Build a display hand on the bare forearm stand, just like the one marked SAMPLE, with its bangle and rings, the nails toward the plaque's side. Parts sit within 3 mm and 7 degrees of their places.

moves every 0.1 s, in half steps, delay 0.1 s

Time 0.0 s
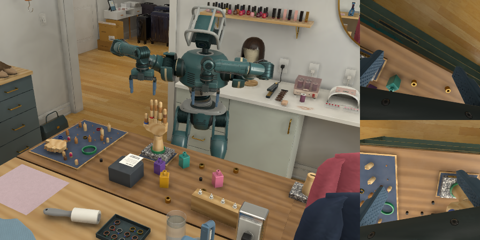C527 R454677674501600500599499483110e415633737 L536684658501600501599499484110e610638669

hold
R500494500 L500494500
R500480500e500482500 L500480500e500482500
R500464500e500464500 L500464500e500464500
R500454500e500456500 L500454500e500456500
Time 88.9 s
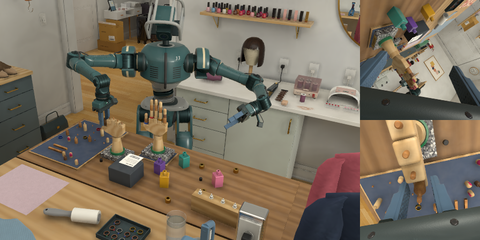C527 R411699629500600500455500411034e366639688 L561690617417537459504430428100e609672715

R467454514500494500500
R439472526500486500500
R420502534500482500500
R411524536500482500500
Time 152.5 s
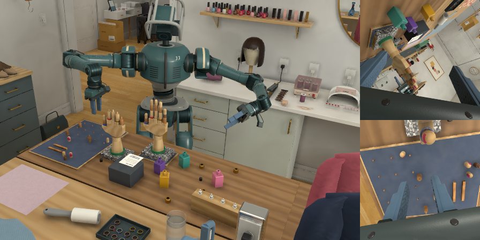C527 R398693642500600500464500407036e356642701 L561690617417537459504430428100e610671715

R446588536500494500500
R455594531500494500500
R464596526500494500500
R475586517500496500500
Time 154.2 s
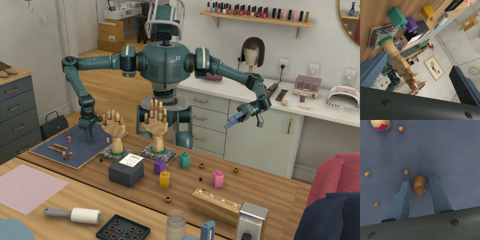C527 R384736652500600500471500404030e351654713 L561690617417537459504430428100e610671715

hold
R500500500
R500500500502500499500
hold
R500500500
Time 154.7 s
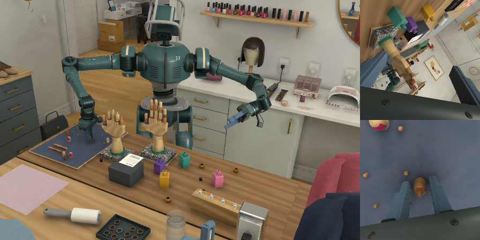C527 R384737652500600501471501404030e351654712 L561690617417537459504430428100e610671715

R501500502500500500471
hold
hold
hold
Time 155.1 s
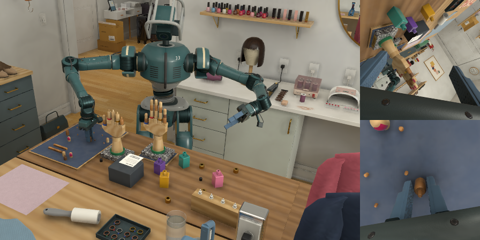C527 R385737652500600501471501404017e351654712 L561690617417537459504430428100e610671715

hold
hold
R499496498
R499476498
R502450499500502500500
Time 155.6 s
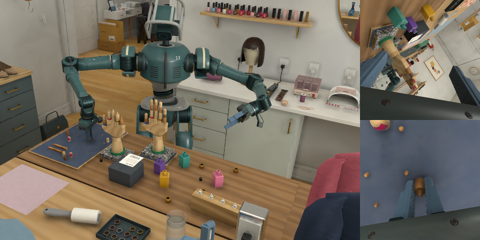C527 R384736652500600501471501404016e351654713 L560690617417537459504430428100e610671715

R507422497500504500500
R512404490500506500500
R522398482500506500500
R531400478501508502500
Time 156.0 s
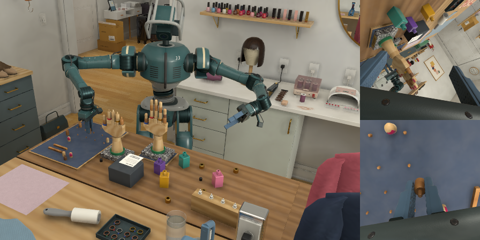C527 R387719650500600500468500405016e350651714 L560690617417537459504430428100e610671715

R539404471501508502500
R543406468500506500500e520466455
R546410465500506500500e527458450
R551414461500506500500
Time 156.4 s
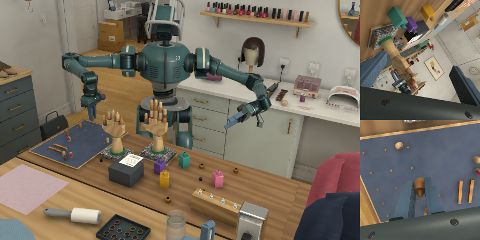C527 R394700645500600500463500407016e353646707 L560690617417537459504430428100e610671715

R554418459502506499500
R557420456500508500500
R562424453500508500500
R565432453500506500500
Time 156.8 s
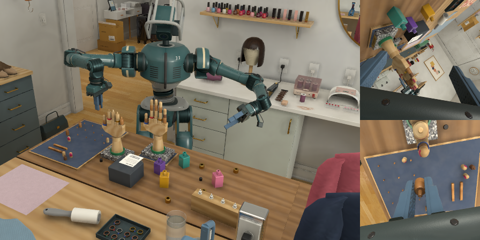C527 R407679634500600501458501409016e364635691 L560690617417538459504430428100e610671715

R557454459499504498500
R545476466499504498500
R525490480
hold
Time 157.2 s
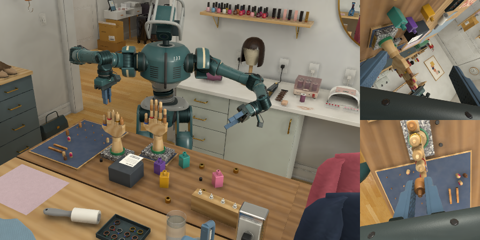C527 R417671626501600501455501411016e372631684 L561690617417537459504430428100e610671715

hold
hold
hold
R500512500e500494503
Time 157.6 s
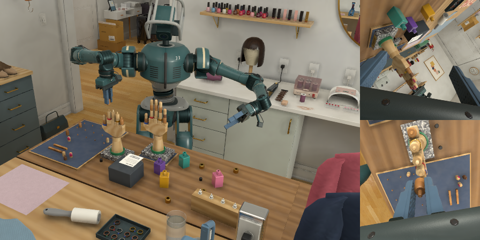C527 R418670625501600500454501411016e373631683 L561690617417537459504430428100e610671715

R500522500e497500503
R500524500
R500526500
R500524500
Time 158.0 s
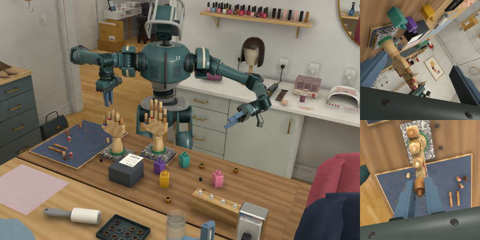C527 R418675625501600500455501411016e372632683 L561690617417537459504430428100e610671715

R500522500
R500518500
R500516500
hold
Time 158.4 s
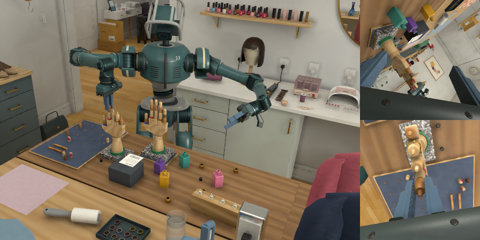C527 R418679625501600501455501411016e372633683 L561690617417537459504430428100e610671715

hold
hold
R500502500500500500514
hold
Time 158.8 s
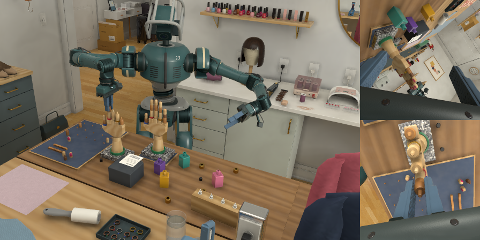C527 R418680625501600500455501411016e372634683 L561690617417537459504430428100e610671715

hold
hold
R500486500
R500460500
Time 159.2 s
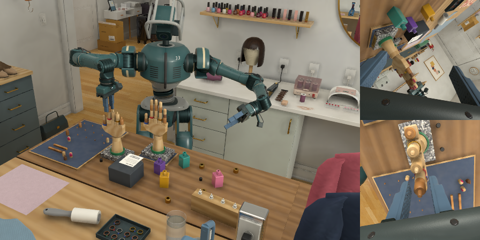C527 R418680625501600500454501411030e372633683 L561690617417537459504430428100e610671715

R485454510500504500500
R455472526500510500500
R430504541501514502500
R421532546501514502500
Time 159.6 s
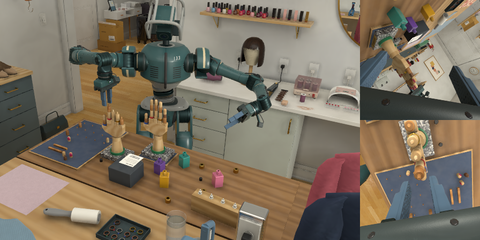C527 R412673629501600500450501413030e366633690 L561690617417537459504430428100e610671715

R420548547500516500500
R421554546500516500500
R423556544501516502500
R424558546501516502500
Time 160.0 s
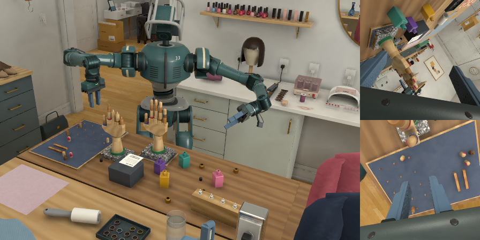C527 R395683640501600500440501420030e355642704 L561690617417537459504430428100e610671715

R424558546500516500500
R426558545500516500500
R427560543500516500500
R427562543501516502500
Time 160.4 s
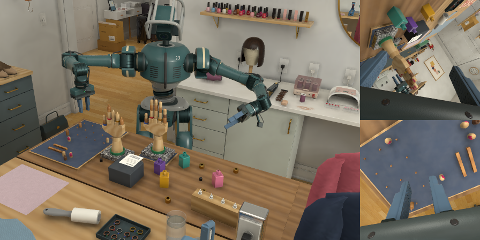C527 R379696650500600500431501428030e349650720 L560690617417537459504430428100e610671715

R426564542501516502500
R427564541498516501500
R430564541498516501500
R431566542500516500500e500522554
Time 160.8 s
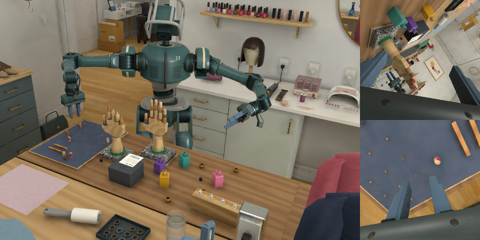C527 R363710660500600500423500437030e347655734 L560690617417537459504430428100e610671715

R439564536500514500500e501518540
R453556525500512500500e501512527
R471540515500508500500
R489518506
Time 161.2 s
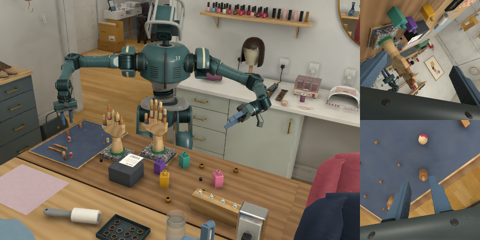C527 R351723667500600501417500445030e347658741 L560690617417537459504430428100e610671715

R498504501
hold
hold
R498524501
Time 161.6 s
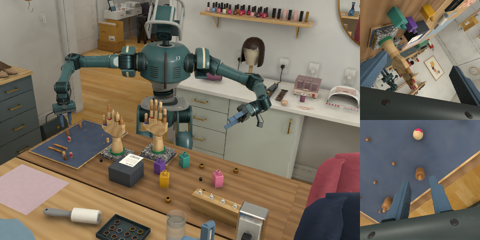C527 R351725667500600500416500445030e347658741 L561690617417537459504430428100e610671715

R500546503
R500550503
R500542500
R500532500
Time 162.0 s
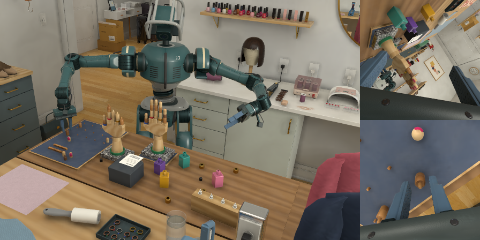C527 R350734668500600501416500445030e347657739 L560690617417537459504430428100e610671715

R500522500
R500512500
hold
hold
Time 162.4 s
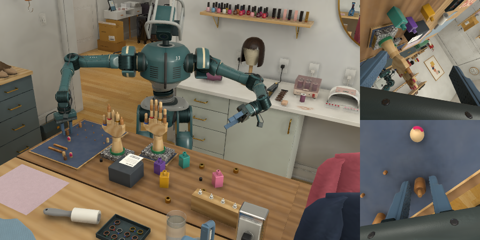C527 R350738668500600501416500445030e347657738 L560690617417537459504430428100e610671715

R500498500500500500470
hold
hold
hold
R500496500
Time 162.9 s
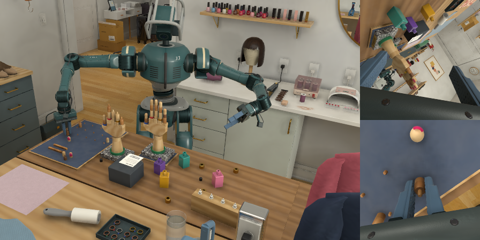C527 R350737668500600501416500445016e347657738 L561690617417537459504430428100e610671715

R502476499
R506452498500496500500
R520430489500492500500
R536416478500488500500
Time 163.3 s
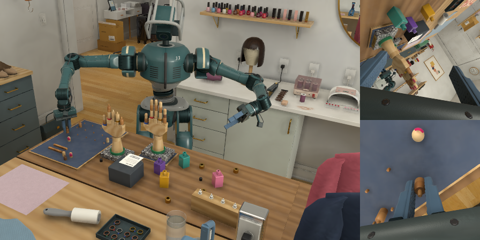C527 R351730667500600500418500443016e347657740 L560690617417537459504430428100e610671715

R550414470500486500500
R558418466500486500500
R564422464501486502500
R567426462500486500500
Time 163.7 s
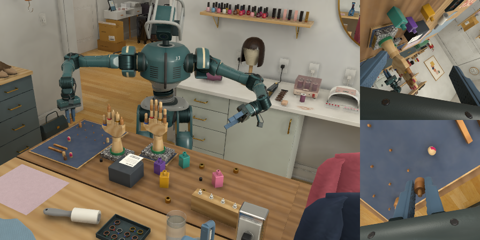C527 R361714661500600500423500436016e347655735 L561690617417537459504430428100e610671715

R568430460502486499500
R570432459502486499500
R571434458500486500500e519462431
R571434458500488500500
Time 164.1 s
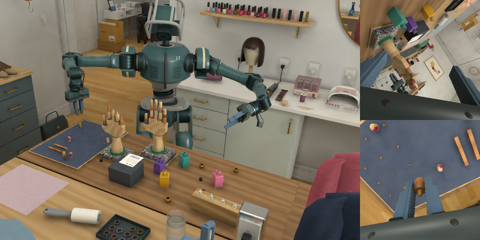C527 R375698652500600500430500428016e348651721 L560690617417537459504430428100e610671715

R571434458500488500500
R574440455500486500500
R576442454500486500500
R578442453499486498500
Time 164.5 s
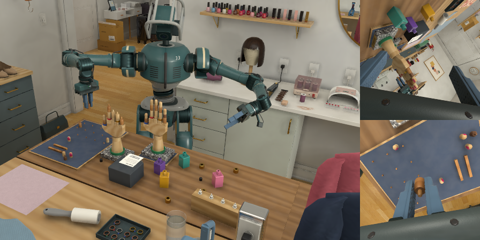C527 R393682641499600500439500421016e357639702 L560690617417538459504430428100e610671715

R579446454499486498500e551456436
R580450453500486500500e559454437
R582456452500486500500
R582464452499486498500
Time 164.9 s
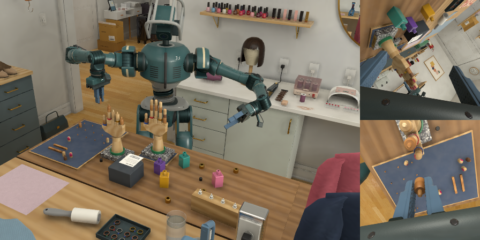C527 R408672632500600501446500416016e365632691 L560690617417538459504430428100e610671715

R568490460499488498500
R547512472500492500500
R524514486
hold
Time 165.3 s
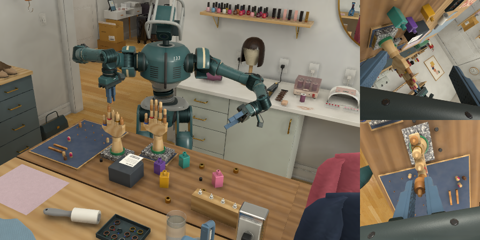C527 R424669623500600501454501411016e378629680 L561690617417538459504430428100e610671715

hold
hold
hold
R499510498
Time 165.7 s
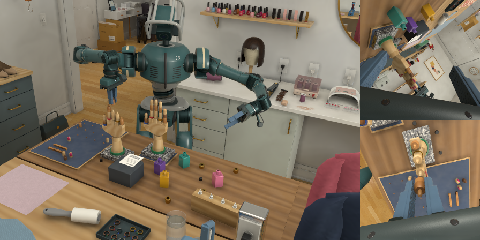C527 R424669623500600500454500411016e378629680 L561690617417537459504430428100e610671715

R500522500
R498528501
R500526500
R500524500
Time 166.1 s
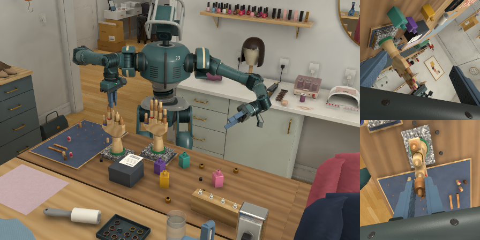C527 R424674623500600500454500411016e377630680 L561690617417537459504430428100e610671715

R500522500
R500518500
R500516500
hold
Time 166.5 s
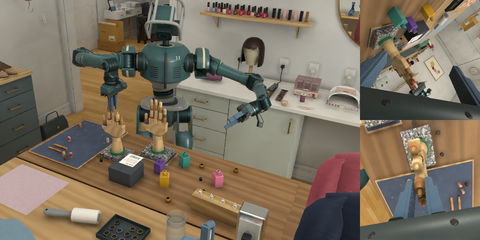C527 R424679623500600500454500411016e376633679 L560690617417537459504430428100e610671715

hold
R500504500500498500514
hold
R500500500500500500500
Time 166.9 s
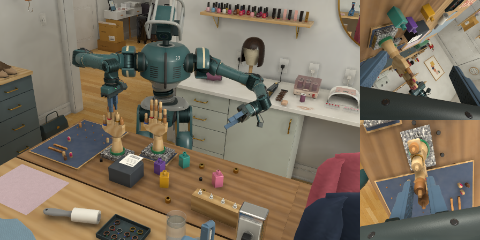C527 R424679623500600500455500411030e376633679 L560690617417537459504430428100e610671715

R500498500
R500494500
R500472500
R495448504500498500500
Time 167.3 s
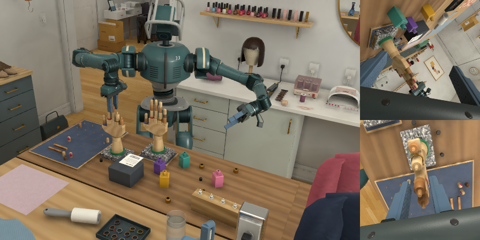C527 R424678623500600500454500411030e376633680 L560690617417537459504430428100e610671715

R479444525500488503500
R456460548498476507500e463484540
R442494565499470508500
R435526573499468508500
